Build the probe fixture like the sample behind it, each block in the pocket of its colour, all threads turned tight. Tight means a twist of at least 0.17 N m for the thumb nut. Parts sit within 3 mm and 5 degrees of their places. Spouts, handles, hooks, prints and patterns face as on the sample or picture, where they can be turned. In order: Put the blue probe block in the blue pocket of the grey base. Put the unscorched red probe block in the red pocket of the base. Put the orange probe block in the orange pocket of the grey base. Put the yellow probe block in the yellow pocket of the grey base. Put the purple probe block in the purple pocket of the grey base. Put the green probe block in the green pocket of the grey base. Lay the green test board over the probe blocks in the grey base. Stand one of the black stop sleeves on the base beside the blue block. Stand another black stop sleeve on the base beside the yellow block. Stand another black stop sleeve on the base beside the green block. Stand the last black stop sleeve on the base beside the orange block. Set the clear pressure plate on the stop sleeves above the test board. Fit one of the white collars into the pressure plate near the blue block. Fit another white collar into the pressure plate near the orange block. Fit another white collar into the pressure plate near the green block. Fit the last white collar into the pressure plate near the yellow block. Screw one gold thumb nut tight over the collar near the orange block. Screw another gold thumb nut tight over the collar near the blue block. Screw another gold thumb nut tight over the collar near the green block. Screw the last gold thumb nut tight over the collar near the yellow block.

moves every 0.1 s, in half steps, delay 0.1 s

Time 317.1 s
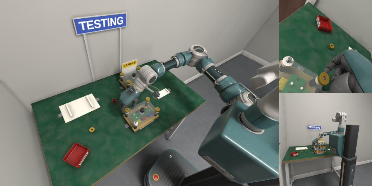C548 R499648350501600500415501447021t515522624i515573626m507544575r490540566l479539559e588592406

R497500496
hold
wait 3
R502502497
hold
hold
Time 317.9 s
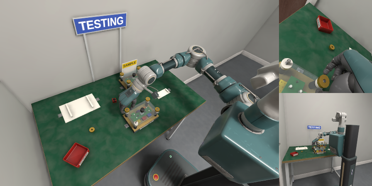C548 R499649349501600500415501447021t515522624i515572626m507544575r490540566l479539559e587592406

R499500497
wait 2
R499498497500516500500t500502500i500497500
R499498497500530500500t500504500i500494500
R499498497502532501500
R499498497502522501500t500504501i500494500e501482498
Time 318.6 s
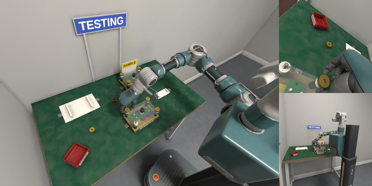C548 R498649349501600500409501458016t515525624i515568626m507544575r490540566l479539559e587590405

R499500497500516500500i500494500
R501500498500516500500t500504500i500499500
R501500498500524500500t501516495i502484494m500500498r500500499l500500499
R501500498502532501500t503531488i505469486m500500497r500500497l500500498
R499500497502538501500t506541479i508458476m500500497l501500497e488480489
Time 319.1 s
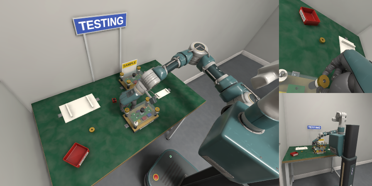C548 R498648349501600500403501476011t514528624i516565625m507544574r490540565l479539559e586587405

R500500500500542500500m500500497r500500497
R499498502500542500500t507541479i507459477m500500497r500500497l501501497
R499498502500542500500m500500497r500500497
R499498502502542501500m500500497r500500497l500500498
R499498502503544499500t509540479m500500497r500500497l500500498
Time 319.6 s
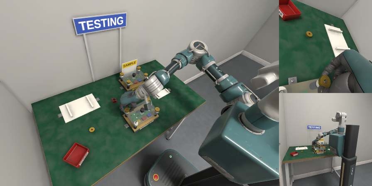C548 R498649348501600500400501507009t513530624i517564625m507544569r490540561l479540555e583584402

R500498504501544498500
R500498504500544500500t511539480m500500497r500501498l500501498
R502498505500542500500e475488479
R503498504503540499500
R503498504503532499500m500501498r499501499l500501499
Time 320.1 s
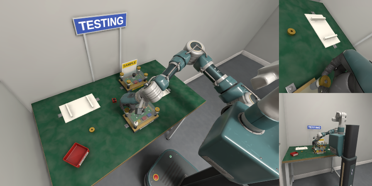C548 R498649348500600500411500545008t513531624i517564625m507544564r491541557l479541552e577582397

R503498504501524498500
R504498505501518498500t511539479r499501499
R504498505501516498500
R504498505500516500500
R504498505500516500500t512539480i507460478r500501499
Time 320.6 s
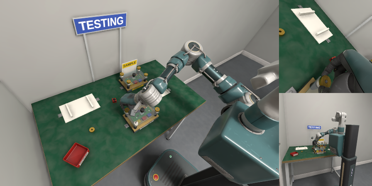C548 R498649348500600500420500559008t512531623i517564625m507545563r490542556l478541551e572581394

R504498505501516498500
R504498505501516498500
R503500499500498500500t513539479r500501500
hold
hold
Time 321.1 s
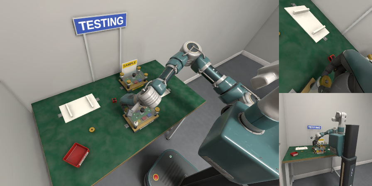C548 R498649348500600500423499564008t513531623i516563625m507545563r490543556l478542551e571581393

hold
hold
R501500498500500500500
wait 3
R502498501t510532486i506467484
R503498502500500500500t504513496i502486496
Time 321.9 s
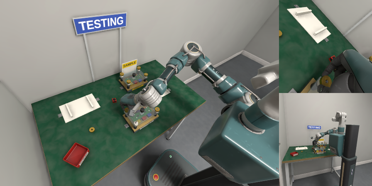C548 R498649348499600500422499562008t515532623i516563625m507545563r490543556l478542551e571582393

Rt499500500i500501500
Rt499499500i500501500
R501498498501500498500i500501500
Rt500499499i500501499
Rt500495499i500504499m500500501r500499501l500500501
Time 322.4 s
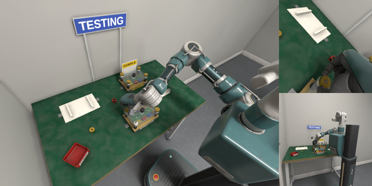C548 R498648348499600500422499562012t515529624i516566626m507545563r490543556l478542551e572582393

Rt500488500i499511500m500499505r500498504l500500503
Rt500490501i498511501m500499506r500499503l500499503
R502494497t501495501i499505500m500500506r500499506l501498505
R500478496500498500500i500499500m500500506l500499503
R494462494500492500500t500501500i500498500m500500505l500500503
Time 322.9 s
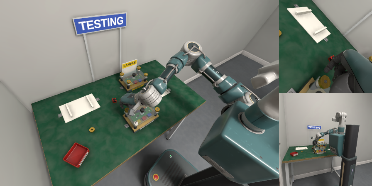C548 R498648348500600500422500562028t515518624i515577625m507544569r490541560l478540555e572581393

R474468485500482500500r500500502l500500502
R452484475500472500500r500500502
R432504466500466500500r500500502e470512476
R424514464500464500500l501500501
R421524460500464500500r500499501
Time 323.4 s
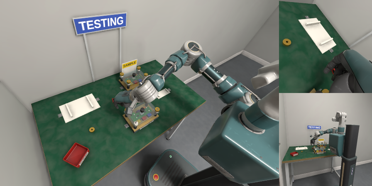C548 R489643344500600500412500548026t515519624i515575625m507544574r490541565l478540558e569581391

R423528461500466500500
R423532461500466500500l500499501
R424536464499464502500e460566466
R427540463499464502500e462590465
R429546467502466501500e463586456
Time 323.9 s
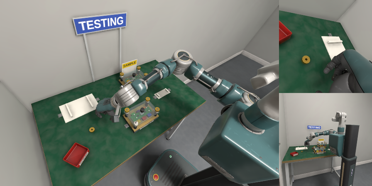C548 R469650335501600500402501519026t515519624i515575625m507544574r490540566l479539560e559591382

R435550468502466501500e465566448
R441552469502466501500e472550448
R461550480499472502500e480542461
R481546489499480502500
R495530497
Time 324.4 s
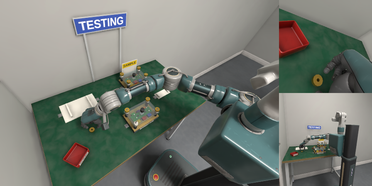C548 R454662328502600501401502490026t515519624i515575625m507544574r490540566l478539560e550606370

hold
hold
hold
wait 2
R503498502
R505498503
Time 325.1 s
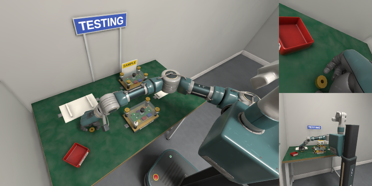C548 R453666327501600500401501486026t515519624i515575625m507544574r490540566l478539560e550609369

R503498502
hold
hold
hold
R500506496t500504500i500495500
R499510493e498518492
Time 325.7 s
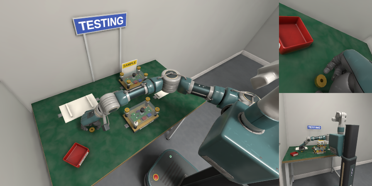C548 R453666328501600500401501486026t515519624i515575625m507544574r490540566l478539560e550609370

R501510494t500504500i500495500e498526492
R501504498t500503500i500495500e502520497
Rt500503500i500495500e501510498
Rt500503500i500495500
Rt500504500i500494500
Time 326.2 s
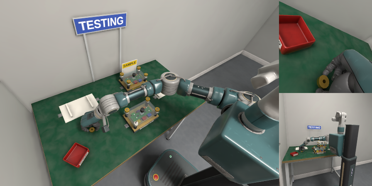C548 R453668327501600500401501486018t515524624i515569626m507544574r490540566l478539560e550613369

Ri500494499
Rt500504500i501493499
hold
Rt501510498i502489497m500500498r500501498l501501498
R503496499t502517495i503483494m500500497r500500497
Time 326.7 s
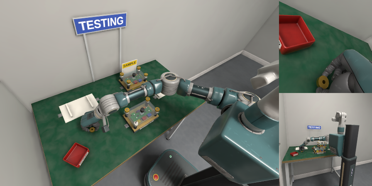C548 R453667327501600500401501486013t515526625i515564626m507544574r490540566l478539560e550613369

R505482498t502517495m500500497r500500497l501500497
R512462500t502518494i503482494m500500497r500500497l500500497
R530442501t502518495i502483494m500500497r500500497
R549432502m500500497r500500497l500500498
R571430503m500500497r500500497l501501498
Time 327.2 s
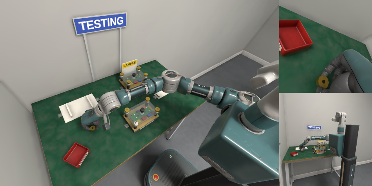C548 R455661327501600500401501486011t515528624i517563626m507544569r490540561l479540556e552610372

R587436505e542462565
R597444506m500500497r500501497l500501498e550462570
R602450507
R604458506m500500497l500500498
R607462505
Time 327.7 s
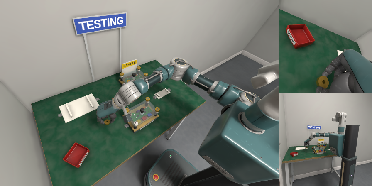C548 R476646329500600500401500486011t515527624i516562625m507544565r490541557l479541553e563601388

R609470506501498498500m500501498r499501499l500501499
R607476505
R598488505e554490539
R586498502r500502499e549494535
R557514500e535502524
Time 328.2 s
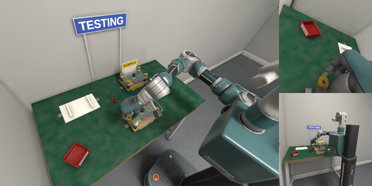C548 R503639331500600501401500485012t515527624i516562625m507545562r490542556l478542551e577597400

R531524499
R510522499
hold
hold
hold
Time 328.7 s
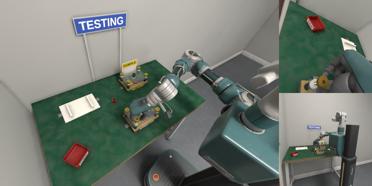C548 R511643331501600501401501485012t515527624i516562625m507545562r490543556l478542551e582598403

hold
R500500496
R498500495
R498500495
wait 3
R497502496498500499500
R498504495497500501500
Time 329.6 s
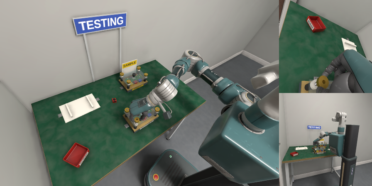C548 R511643331501600501401501485012t515527624i516562625m507545562r490543556l478542551e581598403

R498506495
R499506497
R499506497
R501506498
R501508498
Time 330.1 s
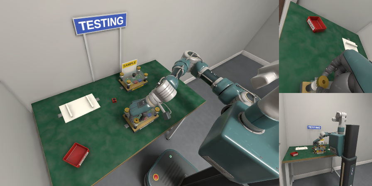C548 R510644331501600499401501485012t515527624i516562625m507545562r490543556l478542551e581599403

R501508498t503518495
R499510497
R499510497
R500510496
R502510497
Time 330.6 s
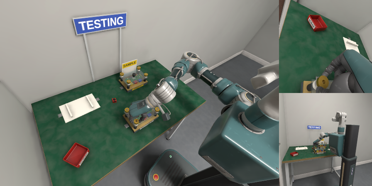C548 R510646331501600499401501485012t516527624i516562625m507545562r490543556l478542551e581601403

hold
hold
R499500497
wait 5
R508500498t501510498i501491498
R517498503t500501500i500499500
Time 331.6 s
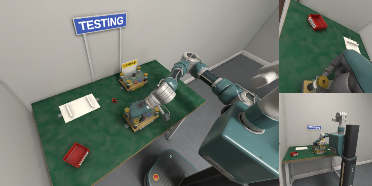C548 R510647331501600499401501485012t516527624i515562625m507545562r490543556l478542551e582601403

R526498515503500499500t500498500i500500499
R530500528t500496500i500498499
R534502529501500498500t500495500i501495499
R538502519t500496500i501493499
R536500497t500495500i502496498m500499504r500499502l500499501
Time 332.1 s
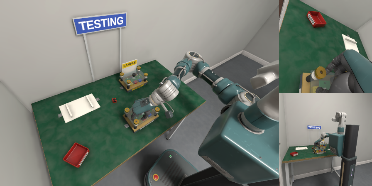C548 R515647336501600500401501485019t515526624i514574627m507545562r490543556l478542551e588601407

R524500481500498500500t500498500m500499506r500498506l500499503
R509500468i501503499m499500506r500499504l500499503
R496500461m499500506r500497504l501498506
R484500459i500506501m500500502r500498504
R471502466i500509502m500500502l500500503
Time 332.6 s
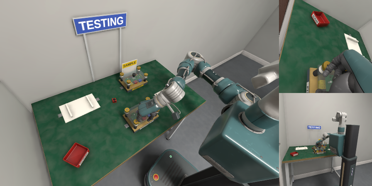C548 R521647332501600500401501484017t515522624i516565623m506544569r490541561l478540555e588602407

R464502482i499510502m500500502l500500502
R466500499i499509502m500500504r500500502
R480500516i499505501
R491500525500498500500i499499500r500501501e516494512
R505500532i500496499r500501501
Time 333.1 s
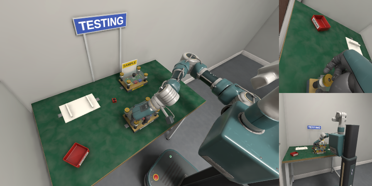C548 R514647329501600500401501484023t515522624i515576626m506544574r490539565l478539559e582602403

R514498533
R526500526i500494499
R532500516i500492499
R531500497i501491499
R524500481i501493500
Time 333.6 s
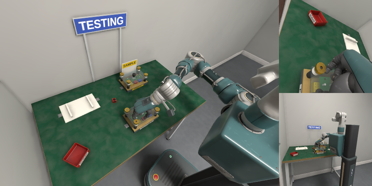C548 R517647337501600500401501484022t515522624i514575625m506544574r490540566l478539559e590602408

R511502467i501495500
R497502460
R485502457i500502501
R474502465i500506501
R468502480500498500500i499509502
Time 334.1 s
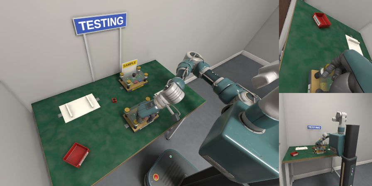C548 R520647330501600500401501483016t515522624i516562624m506544574r490540566l478539559e586602406

R467500498i499509501
R478500515i499508501
R490500526i499506500
R504500534
R514500536
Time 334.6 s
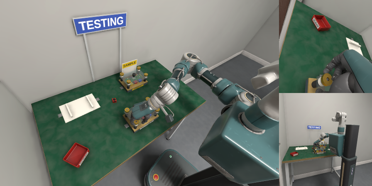C548 R513647330501600500402501482022t515523624i515575626m506544574r490540566l478539559e583602404

R526500528i500497500e538492519
R531500515i500494500e532492516
R530500496i501493500e517494510
R524500481501498498500i501493499e502502501
R511500467i501494499
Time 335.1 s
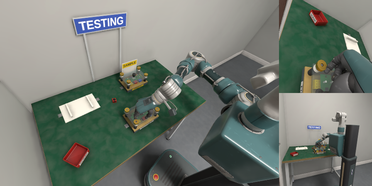C548 R518647337501600500402501483023t515522624i514576626m506544574r490540566l478539559e591601408

R499502456i501497499
R483502456
R472502464i500506501
R465502480i499508502
R467502498i499510502
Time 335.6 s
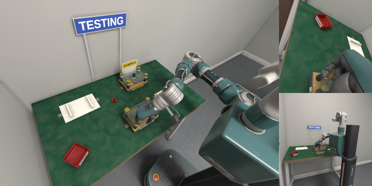C548 R518647328501600500402501482017t515522624i516564623m506544574r490540566l478539559e584602405

R476500514i499508502
R490500526
R506500538
R520500541i499500500
R532500529500498500500i500496499
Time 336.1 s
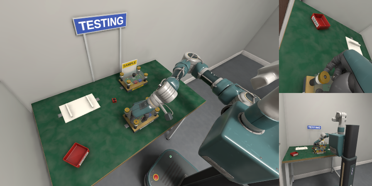C548 R513648331501600500402501482023t515523624i515576626m506544574r490540566l478539559e585602405

R538500510i500494499
R529500484i501494499e508492507
R515500465i501494499
R495500451
R477500446500498500500
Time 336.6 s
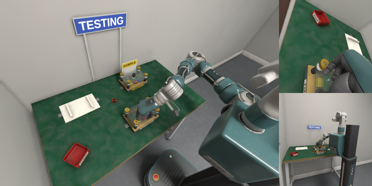C548 R521648335501600500402501481019t515522624i515569625m506544574r490540566l478539559e591602408

R462502461i500506501
R459502484i499508502
R471500511i499507502
R486498529
R504500541i499500500
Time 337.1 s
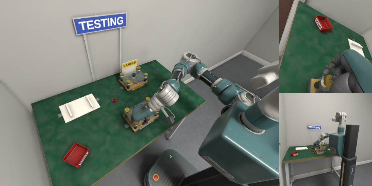C548 R514648328501600500402501480020t515523624i515572626m506544574r490540566l478539559e582602404

R521500544
R535500531i500495499
R542500512500498500500i501493499
R531500485i501494499
R516500463i501496499
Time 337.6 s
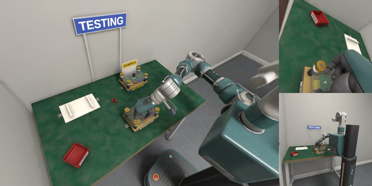C548 R519648337501600500402501480021t515522624i514573626m506544574r490540566l478539559e592603409

R493500450i501500500e457490483
R476502448i500503501e447490475
R464502462i500507502e454496476
R458502481i499510502e469504482
R468500512i499508501
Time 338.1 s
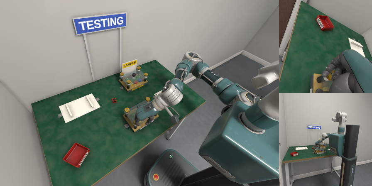C548 R517648328501600500402501479018t515522624i516567625m506544574r490540566l478539559e583601404

R483498527i500502500
R488500521i500499499
R486504504500498500500
R488504493i500498500
hold
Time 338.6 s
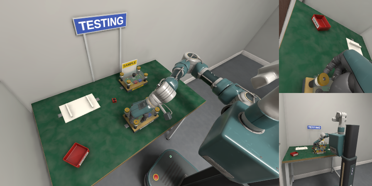C548 R512648331501600500402501479021t515522624i515572625m506544574r490540566l478539559e583602404

hold
R501500498
hold
R501500498500508500500t500504501i500495500
R501500498500518500500
